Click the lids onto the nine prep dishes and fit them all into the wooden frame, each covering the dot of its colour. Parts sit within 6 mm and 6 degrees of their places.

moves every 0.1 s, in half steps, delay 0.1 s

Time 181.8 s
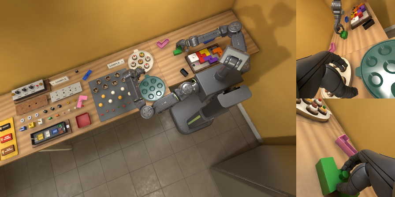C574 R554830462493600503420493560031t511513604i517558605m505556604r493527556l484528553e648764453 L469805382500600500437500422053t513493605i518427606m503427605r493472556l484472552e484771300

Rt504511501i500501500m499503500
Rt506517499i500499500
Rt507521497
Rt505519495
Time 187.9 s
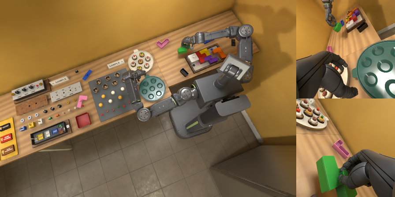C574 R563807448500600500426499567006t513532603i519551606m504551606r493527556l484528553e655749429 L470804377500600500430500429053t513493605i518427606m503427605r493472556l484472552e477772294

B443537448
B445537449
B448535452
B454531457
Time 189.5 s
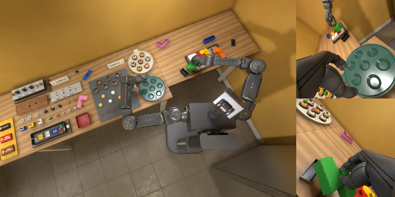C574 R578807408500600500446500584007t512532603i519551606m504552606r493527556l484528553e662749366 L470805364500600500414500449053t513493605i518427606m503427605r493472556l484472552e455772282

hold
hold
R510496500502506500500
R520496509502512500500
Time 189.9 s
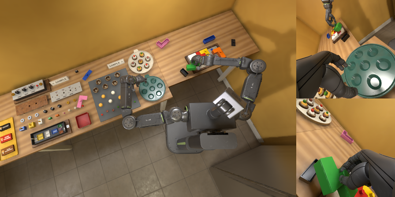C574 R578807409500600500446500584007t512532603i519551606m504552606r493527556l484528553e662750366 L470805365500600500414500449053t513493605i518427606m503427605r493472556l484472552e455772282

R540496520504526501500
R558496533504538499500
R582498545506552500500
R600498556509560498500e526496488
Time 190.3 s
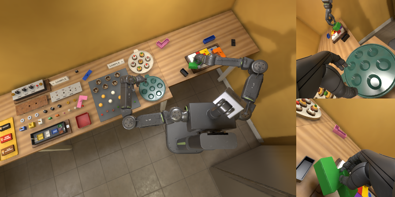C574 R585807413500600502460498592007t512532603i519551606m504552606r493527556l484528553e665749365 L470805365500600500414500449053t513493605i518427606m503427605r493472556l484472552e455772282

R610498562509566498500e521494489
R616496566509568496500
R615498568508568494500
R615498568508568494500e498494500
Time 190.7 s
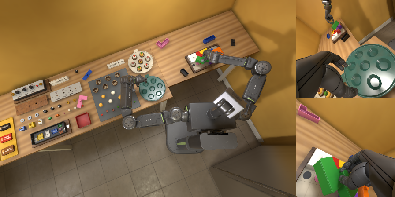C574 R603807424503600506497494600007t512532603i519551606m504552606r493527556l484528553e669749363 L470805365500600500414500449053t513493605i518427606m503427605r493472556l484472552e455771282

R613500567506568493500e485484502
R610498564508568494500e470470505
R599506558506562493500e465482510
R583512547506554493500e466498514
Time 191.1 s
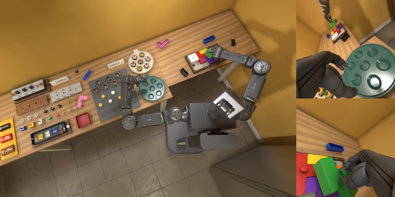C574 R622808436509599507536490593007t512532603i519551606m504552606r493527556l484528553e668747363 L470805365500600500414500449053t513493605i518427606m503427605r493472556l484472552e455772282

R562520534504540493500
R542524523503528495500
R522518510
hold
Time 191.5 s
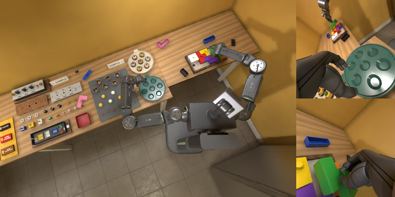C574 R633811442514599506557487581007t512532603i519551606m504552606r493527556l484528553e663748365 L470805365500600500414500449053t513493605i518427606m503427605r493472556l484472552e455772282

hold
hold
hold
hold
R500520498500502500500
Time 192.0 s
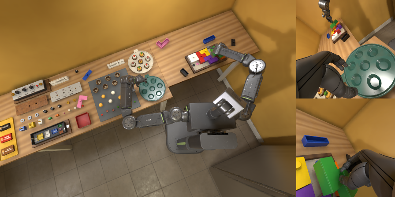C574 R633812442514599507557486581007t512532603i519551606m504552606r493527556l484528553e663749366 L470805365500600500414500449053t513493605i518427606m503427605r493472556l484472552e455772282

R499542496498504500500
R499552496
R501546496
R500528498500502500500
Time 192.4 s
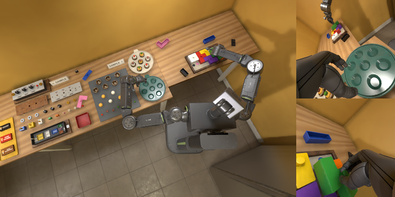C574 R633818442515599505559487580007t512532603i519551606m504552606r493527556l484528553e662752367 L470805365500600500414500449053t513493605i518427606m503427605r493472556l484472552e455772282

hold
hold
R503498497
hold
R502500499
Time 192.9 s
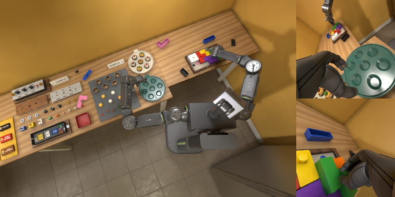C574 R633821442515599505559487579007t512532603i519551606m504552606r493527556l484528553e661754368 L470805365500600500414500449053t513493605i518427606m503427605r493472556l484472552e455772282

R502508499
R500518498502500500500
R500524498
R500526498e490512506
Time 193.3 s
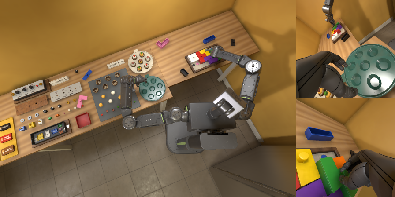C574 R633823442515599506559487579007t512532603i519551606m504552606r493527556l484528553e661755368 L470805365500600500414500449053t513493605i518427606m503427605r493472556l484472552e455772282

R502522499
R503518497
R503510497500498500500
hold
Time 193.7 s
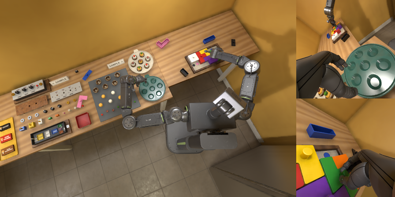C574 R633827442515599506560486579007t512532603i519551606m504552606r493527556l484528553e660756368 L470805365500600500414500449053t513493605i518427606m503427605r493472556l484472552e455772282

hold
Rt502493500i500507500m500507500
Rt503485500i500508499m500510499
Rt504482499i500508499m501509499
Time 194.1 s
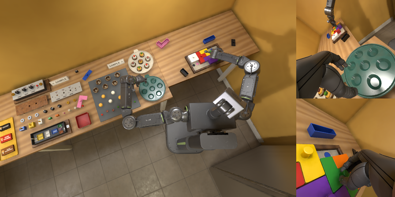C574 R633827442515599506559486580011t513530602i519554606m504554606r493527556l484528553e660757368 L470805365500600500414500449053t513493605i518427606m503427605r493472556l484472552e455772282

Rt501489501i500507500m500507500
Rt498497502i500503501m500501501
Rt495504503i500500501m499498501
Rt493509502
